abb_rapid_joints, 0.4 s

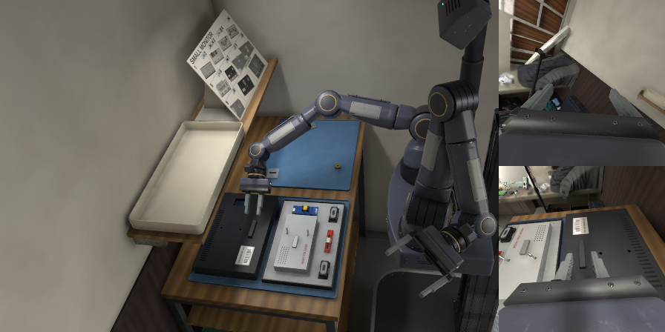R joints 3 79 24 46 13 55 84, 650 71 105, 1 82 -57, 100 -1 0, 34. L joints 77 -31 -50 149 86 74 56, 116 468 372, 73 68 -7, 66 -66 35, 110. Torso joints 578. Base. Camera 139 1203 1370, 30 -70 -65, -95 -25 -17
T_ROB_R: MoveAbsJ [3.4,79.5,24.4,46.2,13.4,54.8,83.7], vmax, fine, tool0;
T_ROB_R: g_MoveTo 34.2;
T_ROB_L: MoveAbsJ [77.2,-30.6,-49.8,148.8,85.6,74.2,55.7], vmax, fine, tool0;
T_ROB_L: g_MoveTo 110.0;
Set_torso [577.9];
Set_base [0.0,0.0,0.0];

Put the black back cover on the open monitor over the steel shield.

T_ROB_R: MoveAbsJ [2.6,81.0,24.3,44.7,13.5,54.8,83.8], vmax, fine, tool0;
T_ROB_L: MoveAbsJ [77.2,-30.6,-49.7,148.9,85.6,74.2,55.6], vmax, fine, tool0;
Set_base [-0.1,-0.2,0.0];
